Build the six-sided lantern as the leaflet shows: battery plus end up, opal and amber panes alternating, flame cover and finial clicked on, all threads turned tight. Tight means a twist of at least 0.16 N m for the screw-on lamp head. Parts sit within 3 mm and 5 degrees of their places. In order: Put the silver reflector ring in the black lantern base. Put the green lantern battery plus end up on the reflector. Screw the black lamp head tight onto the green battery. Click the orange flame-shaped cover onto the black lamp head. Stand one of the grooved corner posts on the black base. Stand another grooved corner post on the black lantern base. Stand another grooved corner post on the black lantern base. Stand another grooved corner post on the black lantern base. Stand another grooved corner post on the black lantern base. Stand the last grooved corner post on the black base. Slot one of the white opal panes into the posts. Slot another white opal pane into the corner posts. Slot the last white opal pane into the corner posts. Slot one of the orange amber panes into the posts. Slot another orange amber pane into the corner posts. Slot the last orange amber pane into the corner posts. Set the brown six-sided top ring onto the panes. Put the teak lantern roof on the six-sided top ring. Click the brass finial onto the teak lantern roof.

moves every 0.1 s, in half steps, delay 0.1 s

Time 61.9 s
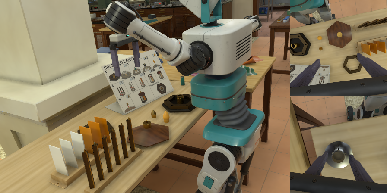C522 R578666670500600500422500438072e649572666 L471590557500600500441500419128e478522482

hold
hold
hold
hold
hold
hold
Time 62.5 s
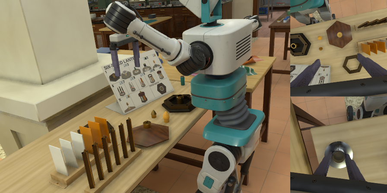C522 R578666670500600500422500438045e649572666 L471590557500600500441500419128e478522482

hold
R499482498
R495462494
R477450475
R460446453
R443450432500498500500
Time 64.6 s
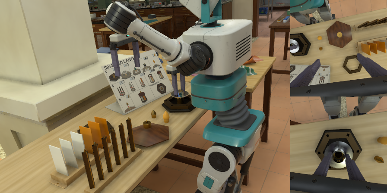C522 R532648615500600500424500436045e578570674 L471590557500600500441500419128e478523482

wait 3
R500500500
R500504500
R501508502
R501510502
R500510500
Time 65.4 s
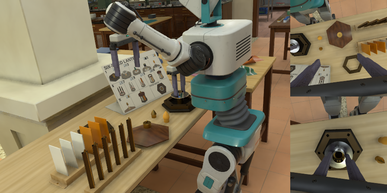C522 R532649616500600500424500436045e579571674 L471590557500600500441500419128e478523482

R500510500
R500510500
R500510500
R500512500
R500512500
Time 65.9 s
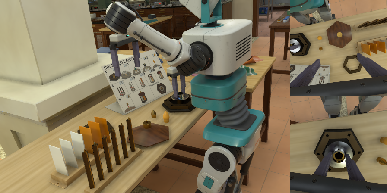C522 R532652616500600500424500436045e578572674 L471590557500600500441500419128e478523482

R500510500
R500510500
R500510500
R500510500
R499512498
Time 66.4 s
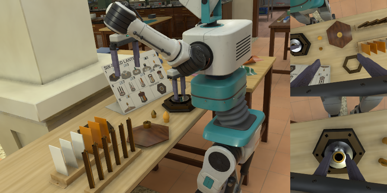C522 R532655616500600500424500436045e578574673 L471590557500600500441500419128e478523482

R499512498
R500510500
R500510500
R500512500e501498502
R500512500
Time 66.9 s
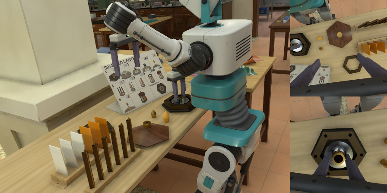C522 R532659615500600500424500436045e578575673 L471590557500600500441500419128e478522482

R500510500
R500510500
R500510500
hold
hold
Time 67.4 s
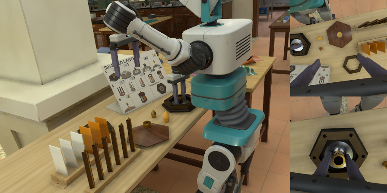C522 R532661615500600500424500436045e577576673 L471590557500600500441500419128e478522482

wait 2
R500500500499500498515
hold
R500502500500500500500
hold
R500500500
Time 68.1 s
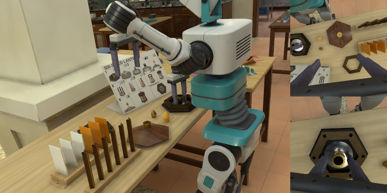C522 R532661615501600500424500436060e577577673 L471590557500600500441500419128e478522482

hold
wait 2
R501478502
R501454502
R500436504
R502430514500500500490
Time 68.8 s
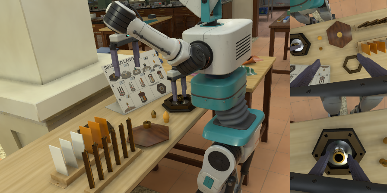C522 R532653616500600500423500436060e579572674 L471590557500600500441500419128e478522482

R508432545
R513440580
R517454607
R520470621
R520486628e590496508
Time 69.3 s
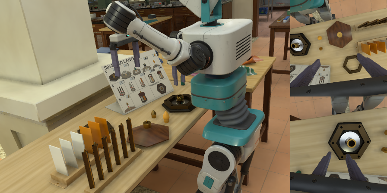C522 R536638638500600499424499436050e600566678 L471590557500600500441500419128e478522482

R519496628e579496503
R519500630
R519502630
R519504630
R520512628
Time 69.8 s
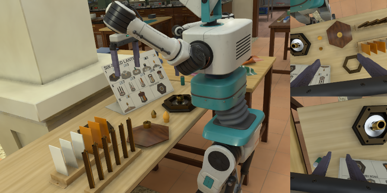C522 R542638674500600498423499436050e616567678 L471590557500600500441500419128e478522482

R519522619
R514530604
R508538569
R503540534
R500526513
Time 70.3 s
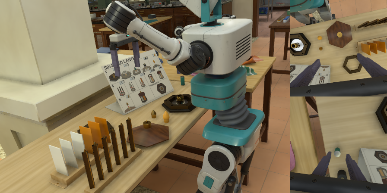C522 R545646696500600499423499436050e617570678 L471590557500600500441500419128e478522482

R499508503503500501500
hold
R500500500
R500504500
R500518500
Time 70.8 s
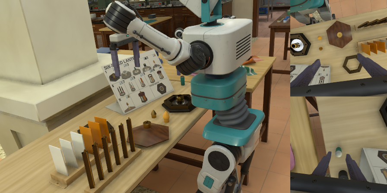C522 R545647697500600500424500436050e618570678 L471590557500600500441500419128e478522482

R499534498e496502502
R499538498
R497532499
R500520500
hold
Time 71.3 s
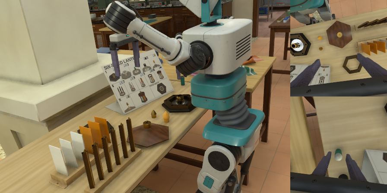C522 R545655697500600500424500436050e616572678 L471590557500600500441500419128e478522482

hold
R500500500501500502464
hold
hold
hold
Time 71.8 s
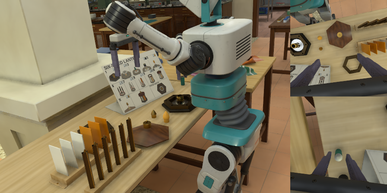C522 R545655697499600500423500436036e617572678 L471590557500600500441500419128e478522482

hold
hold
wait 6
R500480496
R500460487
R494446459
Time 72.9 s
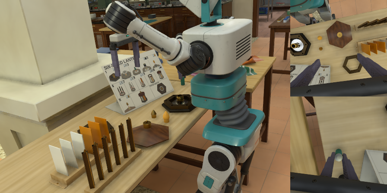C522 R545653696499600500423500436025e618570678 L471590557500600500441500419128e478522482

R488444424499498498500
R484450395
R482458378
R480464372e470482503
R479468371497498499500e455482503
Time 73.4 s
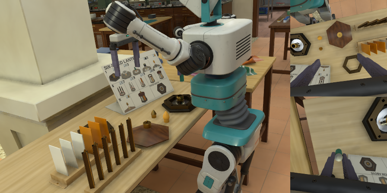C522 R541639671500600501424500435025e615567678 L471590557500600500441500419128e478522482

R480470368e446482503
R480472368498498501500e431482499
R480478368e415478494
R480484368
R481498376497498499500
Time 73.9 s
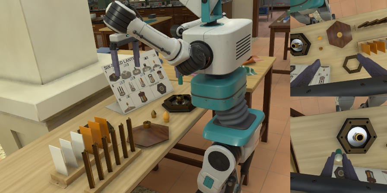C522 R536633639500600501425500434025e600562678 L471590557500600500441500419128e478522482

R483510393
R489524430
R495530465
R499522487
R497510495
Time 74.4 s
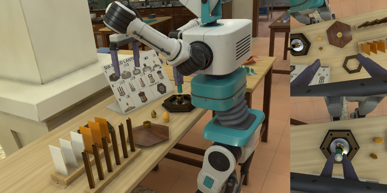C522 R533637616500600500425500433025e580563674 L471590557500600500441500419128e478522482

hold
hold
hold
R500500500
R500504500
R500508500501500502500
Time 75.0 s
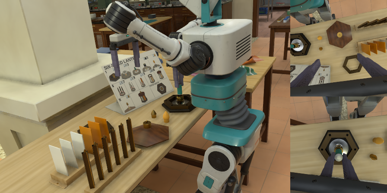C522 R532638615500600500425500433025e579563674 L471590557500600500441500419128e478522482

R500510500
R501510502
R501510502
R500512500
R500512500
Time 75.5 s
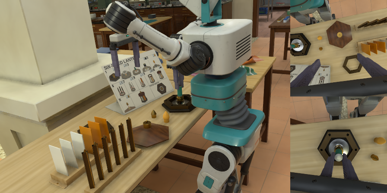C522 R533641616499600500425500433025e579565674 L471590557500600500441500419128e478522482

R500510500
R500510500
R500510500
R499510498
R500512500
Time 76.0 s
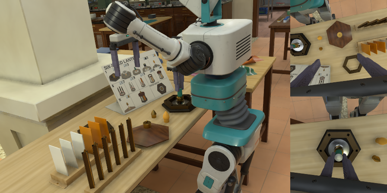C522 R532644615499600500425500433025e579567674 L471590557500600500441500419128e478522482

R500512500
R500510500
R500510500
R500512500
R500512500
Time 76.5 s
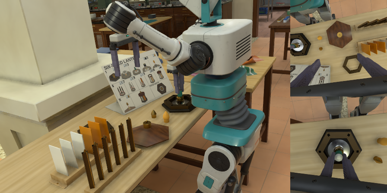C522 R532647616499600500425500433025e579569674 L471590557500600500441500419128e478522482

R500510500
R502510499
R502510499
R500510500
R500510500
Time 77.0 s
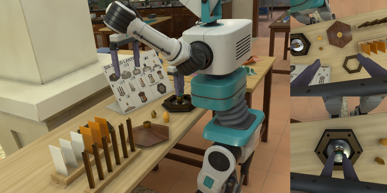C522 R533650616499600500425500433025e579570674 L471590557500600500441500419128e478522482

R500506500
hold
hold
R500502500500500500515
hold
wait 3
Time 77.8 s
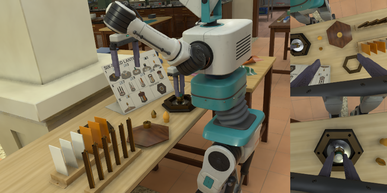C522 R533651616499600500425500433040e579571674 L471590557500600500441500419128e478522482

hold
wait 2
R500478500
R501456502500500500533e505468502
R500444520500504500500
R503442543500514500500
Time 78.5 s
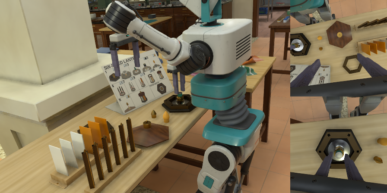C522 R533643617499600501425500434040e581566674 L471590557500600500441500419128e478522482

R507446576499532498500
R508454602499552498500
R510464615500564500500
R511472617500570500500
R510478619502572499500
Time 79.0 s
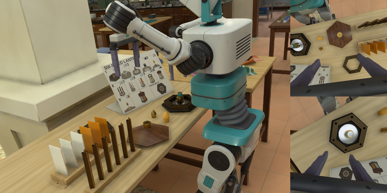C522 R535632644499600500403499477073e602562678 L471590557500600500441500419128e478522482

R508484620502572499500
R502490621502572499500
R497494621502572499500e517496499
R487500619500572500500e497494499
R476504618500572500500
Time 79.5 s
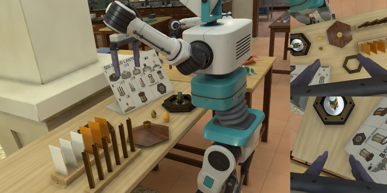C522 R535629677500600499410500545073e610562678 L471590557500600500441500419128e478522482

R463512615502572499500
R453518611504572500500
R443528604504572500500
R439540595503568501500
R444560579503558501500
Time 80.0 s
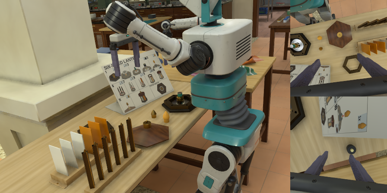C522 R523635706500600498458502591073e592565677 L471590557500600500441500419128e478522482

R455574559504544500500
R471572533504524500500
R486556513503508501500
R493532503503502501500
hold
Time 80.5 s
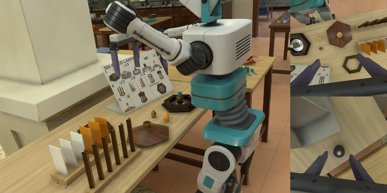C522 R517650714500600499480501598073e579573674 L471590557500600500441500419128e478522482

R497502499
hold
R500504500
R500518500
R500536500501498502500
